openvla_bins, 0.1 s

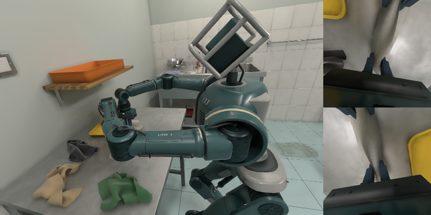R -194 120 882, 8 91 42, -96 -5 28, 15. L -228 173 780, 9 90 43, 96 4 -28, 18. Base. Camera 1330, -10 -90 -42

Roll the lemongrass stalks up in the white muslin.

128 128 128 127 129 126 26 128 129 128 128 128 128 34 128 128 128
